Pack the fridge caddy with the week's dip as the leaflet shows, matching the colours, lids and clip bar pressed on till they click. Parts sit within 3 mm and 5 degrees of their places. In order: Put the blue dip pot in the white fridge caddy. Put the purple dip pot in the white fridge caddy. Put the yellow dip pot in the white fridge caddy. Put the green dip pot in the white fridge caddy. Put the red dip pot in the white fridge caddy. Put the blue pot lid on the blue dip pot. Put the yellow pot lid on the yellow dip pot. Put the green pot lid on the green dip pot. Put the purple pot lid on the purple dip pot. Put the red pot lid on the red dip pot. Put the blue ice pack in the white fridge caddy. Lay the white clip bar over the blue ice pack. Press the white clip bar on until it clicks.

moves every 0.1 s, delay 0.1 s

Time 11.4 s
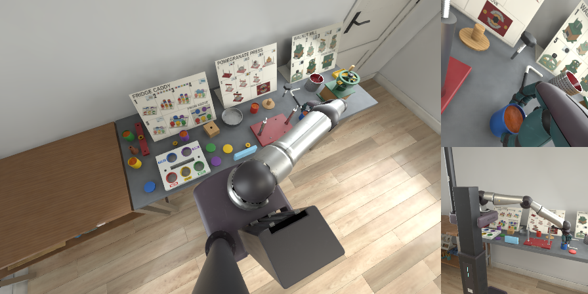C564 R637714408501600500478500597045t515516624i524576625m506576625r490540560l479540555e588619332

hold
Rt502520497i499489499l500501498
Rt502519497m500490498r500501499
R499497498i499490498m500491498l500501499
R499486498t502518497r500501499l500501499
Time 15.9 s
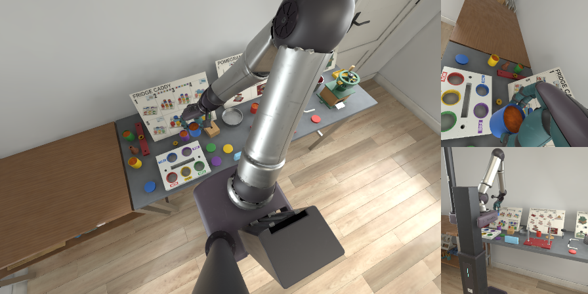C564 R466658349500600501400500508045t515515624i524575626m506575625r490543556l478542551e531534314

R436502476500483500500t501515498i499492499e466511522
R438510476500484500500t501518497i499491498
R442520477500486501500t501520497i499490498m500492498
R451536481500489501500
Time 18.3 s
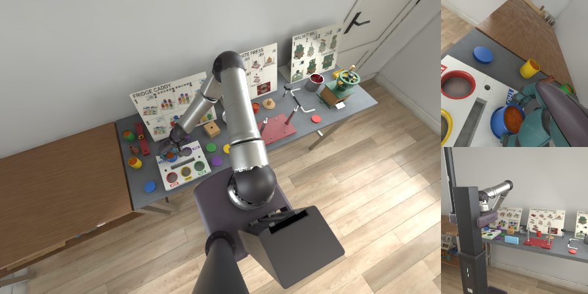C565 R429712337501600500403500477045t515515624i524575625m506575625r490543556l478542551e506589359

Rm500491498
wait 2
R501499499t501510499i499495499m500496499
R501498499t500501500i500500501m500500501
R501496499t500498500i500502500m500502500
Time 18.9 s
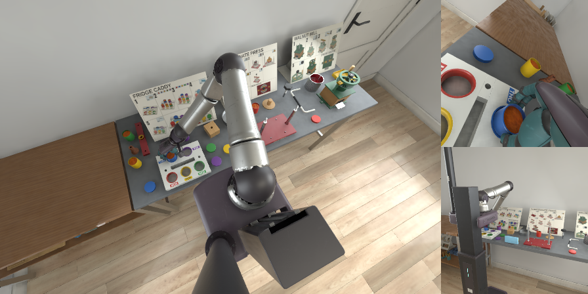C564 R429713337500600500403500477046t515514624i524575625m506575625r490543556l478542551e507591360

R501493500t500496500i500504500m500504500
R502483502500501500500t500491499i500511499m500511499r500499502l500499501
R504473506500503500500t500483500i500518500m500518500r500500504l501497503
R511472522500507500500t500488500r500499504l500499504
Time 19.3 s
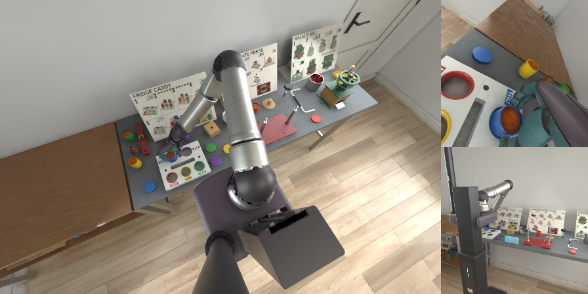C565 R429709338500600500403500478062t515507624i524584625m506584625r490542557l478541551e507588359

R519477538500512500500r500497504l500500504
R525486552500515500500r500498504l501499504
R528492557500517500500r500499505l501499504e521488498
R528497557500516500500r500501503l501499503e519495500
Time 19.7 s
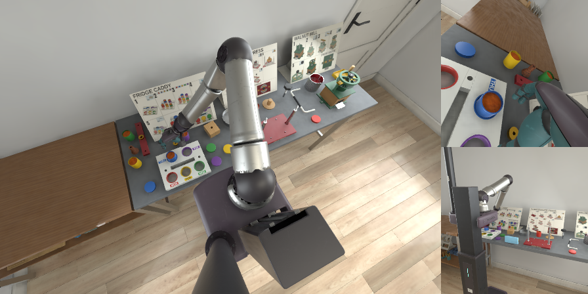C564 R435702351500600500400500491082t515498624i524595625m506595625r490540563l478539557e510577355

R527501555500516500500r500500502e516499501
R522504545501512500500t500501500r500500501e509503502
R516505534501509500500e505504502
R509504518501505500500e502504502
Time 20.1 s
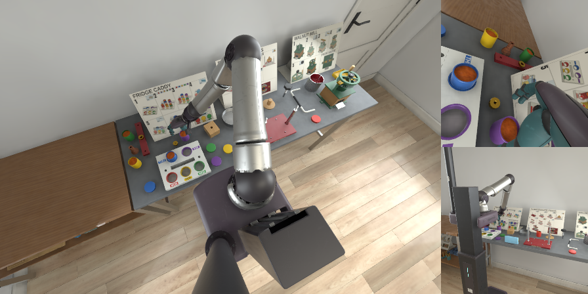C565 R443702369500600500400500509082t515498624i524595625m506595625r490540566l479539559e515576355

R505502508e500502501
Re500501501
hold
hold
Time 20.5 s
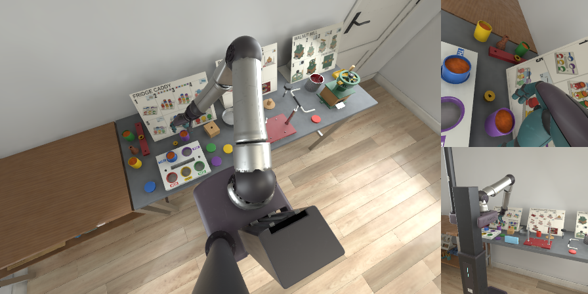C565 R445703372500600500401500512081t515499624i524595625m506595625r490540566l479539559e516576356

hold
hold
hold
R502500500
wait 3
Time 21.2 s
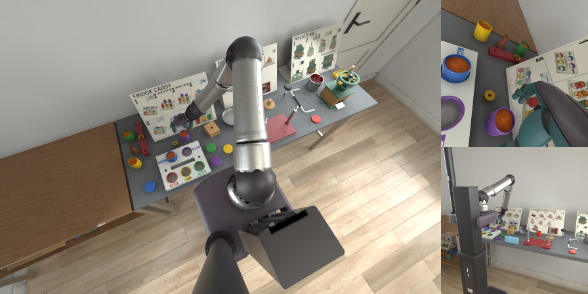C565 R445704373500600500401500512081t515499624i524595625m506595625r490540566l479539559e516577356

R498511499t500506500i500494500m500494500
R495522500499500501500t500512500i500488500m500488500
R495530500t500512500i500488500m500488500
R497529500t500512500i500488500m500488500
R499519499t500505500i500494500m500493500
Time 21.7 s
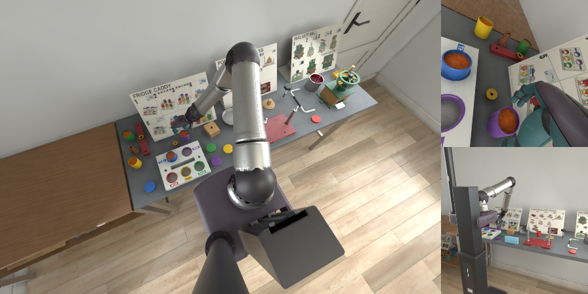C565 R444710373500600499401500512060t515509624i524584625m506585625r490540566l479539559e516583358

R501509499t500505500m500497500
Rt501513498i499494499m500494498r500500497l500501498
R501500499t501521497i499490499m500491498l501500497
Rm500490498r500500497l501500497
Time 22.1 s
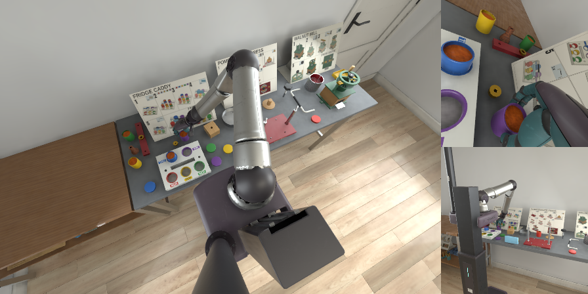C565 R444715373500600499401500512048t515515624i524578625m506578625r490540566l479539559e518589360

Rt501521496i499488498m500488497r500500497l501501498
Rt502521496l500500498
Rr500500497l500500498
Rl500500498
Rr500501497l500501498
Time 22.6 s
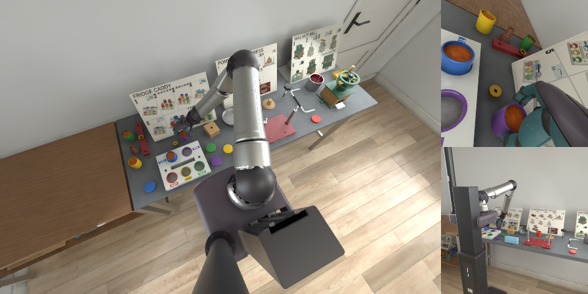C565 R444715373500600499401500512045t515517624i524576625m506577625r490540560l479540554e517589360

hold
hold
R501489499r500501498l500501498
R501478496
R503465487
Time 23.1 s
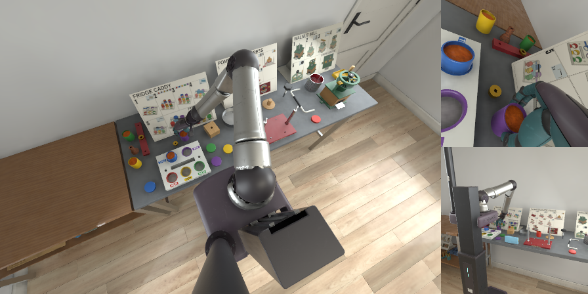C565 R444714373500600499401500512045t515517624i524576625m506577625r490541557l478541552e517588360

R506460475m500489498r499502499
R510467461
R513480450500500499500e561516502
R515492444e569541506
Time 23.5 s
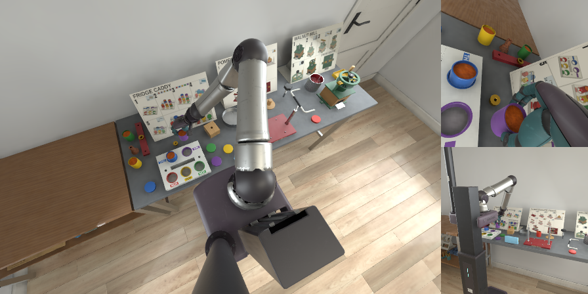C565 R445704368500600500401500512045t515517624i524576625m506577625r490543556l478541551e524579357

R513498446t501520496i499490498m500490497e559550504
R509506460t501519496e540547503
R505512476i499491499e520539502
R502511490m500491498e508522502
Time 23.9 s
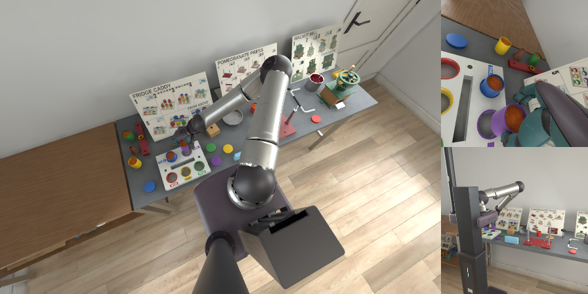C564 R449701348501600500401501512045t515516624i524576625m506576625r490543556l478541551e545594358

R500506496t501520496e501511501
Re500501501
hold
hold
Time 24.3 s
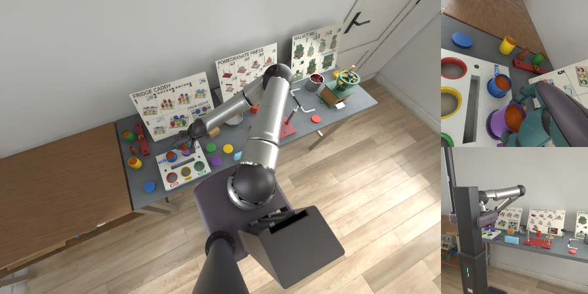C565 R450704346501600500401501512045t515517624i524576625m506577625r490543556l478541551e547600359

Rt501518497
R501500499
R501505500501500501500
R500511500
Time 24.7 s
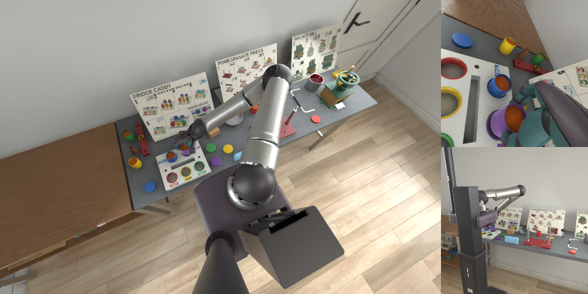C565 R450705346501600500401501512045t515517624i524576625m506577625r490543556l478541551e547600359

R500516500
R500517500e499519501
R501517500e500517501
R501516499e498515501
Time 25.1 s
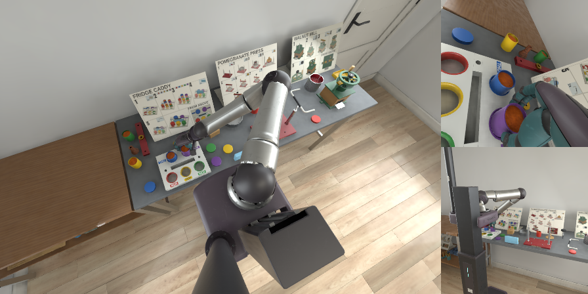C564 R449709346500600500401500512045t515517624i524576625m506577625r490543556l478541551e548606359

R501510499t502517497e499511502
hold
hold
hold
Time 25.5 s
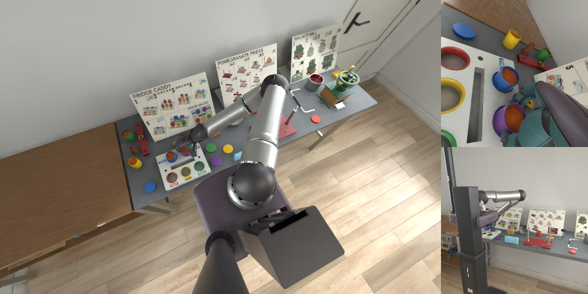C564 R449714346500600500401500512045t515516624i524576625m506577625r490543556l478541551e548611359

hold
Rt501509499i499496499m500495499
R500498500t500501500i500499500m500499500
R500497500t500498500i500502500m500502500
R500493499t500496500i500504500m500504500
R498482498t500491500i500511500m500511500r500499502l500499501
R492472497500499500500t500483500i500517500m500517500r501496504l501498505
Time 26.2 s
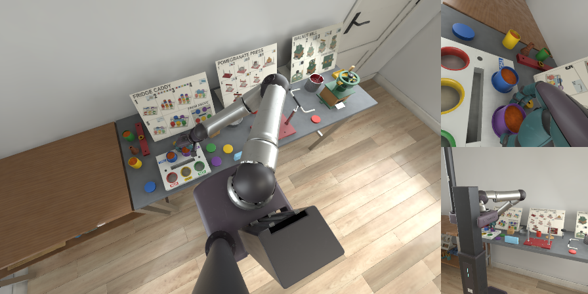C565 R449713346500600500401500512050t515513624i524579625m506579626r490543556l478541551e548610359

R476470493500498500500t500487500r500499505l501498505
R458475489500496500500r500499503l501498504
R444483485500495500500m500501500r500501504l500500504e439485508
R438489484500494500500e433490506
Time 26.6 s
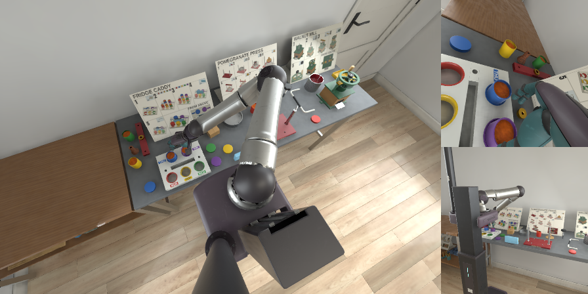C564 R442704345500600500400500510082t515498625i524595626m506595626r490541561l479539556e541602361

R437493484500495500500r500501503l500500503e432494502
R437496484500495500500r500500502
R438498484500496500500
R437499484500496501500r500499501
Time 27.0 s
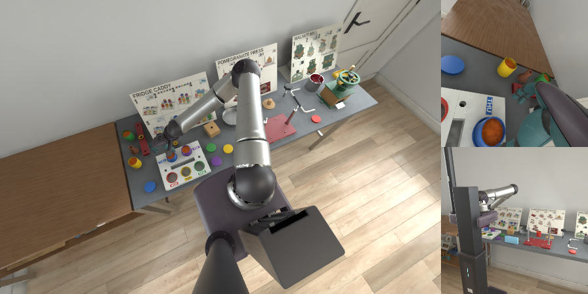C565 R421701340500600500400500504082t515498624i524595625m506595626r490541564l478539559e518598362

R438499484500496501500r500499501
R438500484501496501500
R439501484501496501500
R441503485e449515481
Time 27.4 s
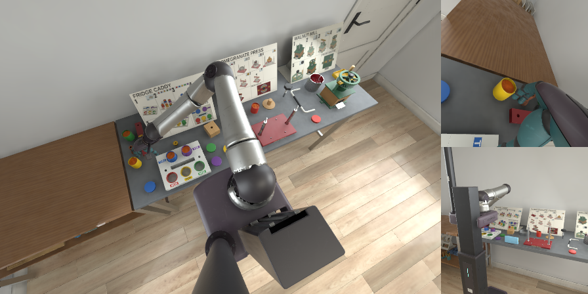C565 R399701335500600500400500499082t515498624i524595625m506595626r490540566l478539560e496597358

R452505488500498501500
R465506491500498501500
R481505495
hold
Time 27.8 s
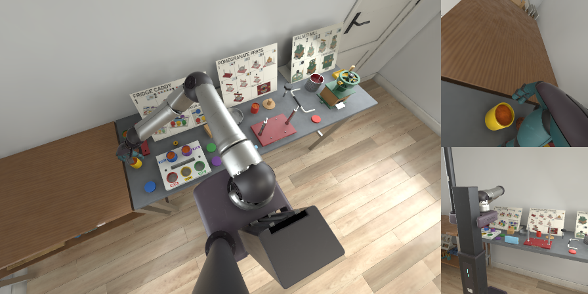C564 R382702331500600500400500496082t515498624i524595625m506595626r490540566l478539560e481603353

hold
hold
R501499499500500500500
hold
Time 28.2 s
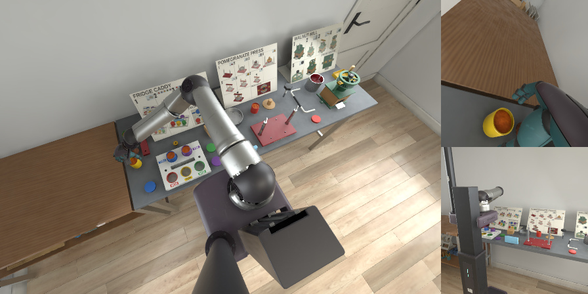C564 R378704330500600500400500495082t515498624i524595625m506595626r490540566l478539560e479604352

R500505498t500511500i500488500m500489500
R500516498
R499526497t500511500i500489500m500489500
R500529498t500510500i500489500m500488500
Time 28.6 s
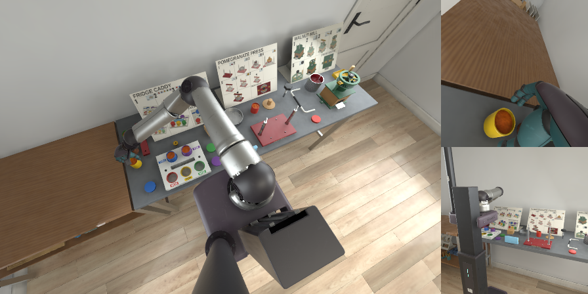C564 R378705330500600500400500495065t515506625i524586626m506586626r490540566l478539560e478605351

R501523498500500500500t500510500i500495500m500495500e495520498
R502514499t500508500i500495500m500494500e498513499
Rt500500499m500497499
R501501500t501507499i499493499m500492498r500500498l501501498
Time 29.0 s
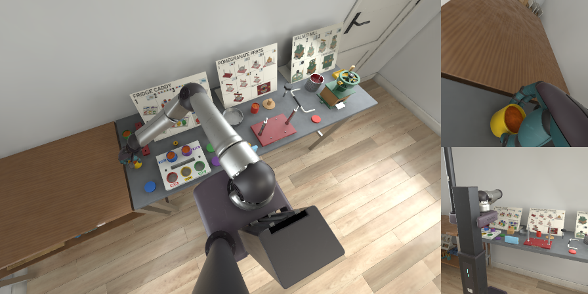C564 R378714329500600500400500494048t515515625i524578626m506578626r490540566l478539560e476611351

Rt501516497i499490498m500489497r500500497
Rt501521497i499491498r500500497l501500497
Rt501523496i499489498m500488497r500500497l501500497
Rr500500497
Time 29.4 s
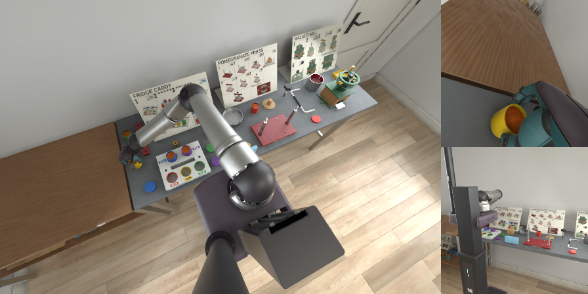C564 R378715329500600500400500494045t515515624i524575625m506576625r490540563l479539557e476612350

Rr500500497l500500498
Rr500500497l500500498
hold
Rr500501497l500501498
hold
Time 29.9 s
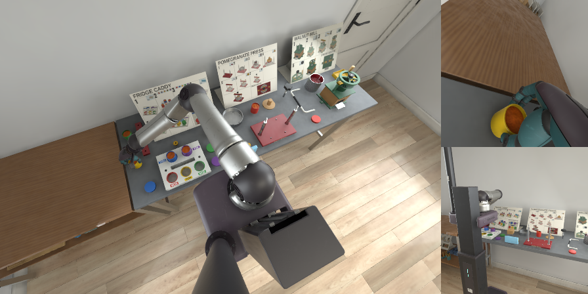C564 R378715329500600500400500495045t515515624i524574625m506575625r490540559l479539554e476612350

hold
R503488499t502521496r499501499l500501499
R506477499500498500500
R518465496500495500500
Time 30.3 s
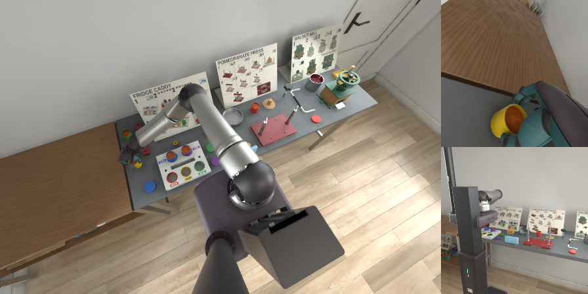C564 R378714329500600500400500495045t515515624i524574625m506575625r490541557l479541552e476611351

R533462493500493500500i499490498r500502499l500501499e529472514
R548467491500491500500
R556475490500489500500
R561484488499487500500t501520497m500489498
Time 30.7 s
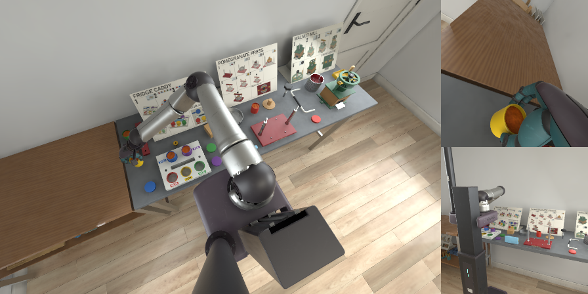C564 R387702328500600501401500488045t516515624i524574625m506575625r490543556l478542551e485601355

R562490488499486500500e547486514
R563495487499486500500e548491513
R563497487500486500500t500519497i498491499m500490497e549495511
R564499487500486499500t500517497i498492499m500491497e549499509
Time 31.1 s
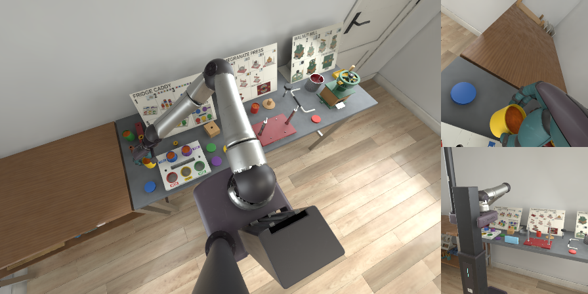C564 R407698324500600500404500472045t516515624i524574625m506575626r490543556l478542551e500594359

R564500487500487499500t500516498i499493499e553503508
R563500487499487499500t500515498m500492498e555505506
R563501487499488500500e557508503
R562503488499489500500e556509500
